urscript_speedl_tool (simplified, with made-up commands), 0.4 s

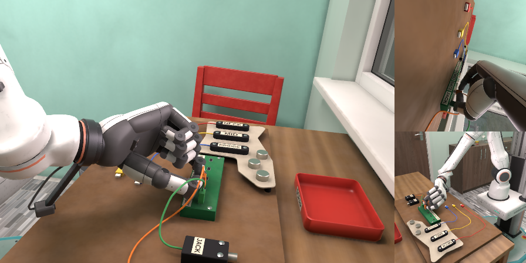R 32 288 467, 91 40 -11, 15 -8 99, 0, tips 23 50 154, 27 79 157, 9 64 89, -14 60 79, -31 59 72. Base. Camera 1106, 2 40 92, 100 -6 0

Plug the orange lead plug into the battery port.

speedl(in_tool([0.002, 0.006, 0.003, 0.00, 0.00, 0.00]), a=5)
rq_move(255)
set_thumb([0.000, 0.000, 0.000])
set_index([0.000, 0.000, 0.000])
set_middle([0.000, 0.000, 0.000])
set_ring([0.000, 0.000, 0.000])
set_little([0.000, 0.000, 0.000])
set_base([0.000, 0.000, 0.000])
